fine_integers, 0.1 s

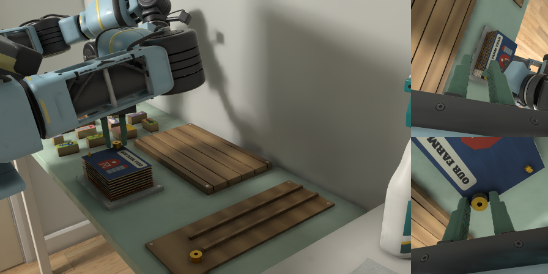R 413 78 859, 1 0 -100, -93 38 -1, 27. L 550 80 993, -31 -55 -77, -87 -16 47, 24. Base. Camera 40 -853 1278, 52 76 -39, 81 -58 -5
41274,7815,85936,-17474,26021,-20,2686,54954,7994,99259,19843,-14449,1017,2369,0,0,0

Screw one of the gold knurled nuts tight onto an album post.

41256,7830,85936,-17492,26009,-17,2401,54971,8007,99250,19844,-14449,1016,2370,-9,-5,0
